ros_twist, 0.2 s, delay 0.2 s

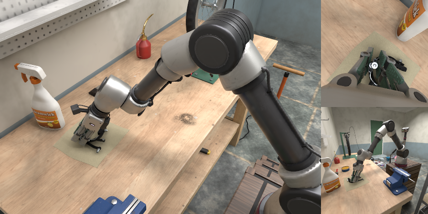R 387 -782 36, 33 -46 -83, -85 -52 -5, 19. Camera 763 -185 755, -62 -42 -67, -57 82 0

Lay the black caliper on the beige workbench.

twist: {linear: {x: 0.002, y: -0.001, z: 0.001}, angular: {x: -0.02, y: -0.01, z: 0.00}}
gripper: {position: 0.042}
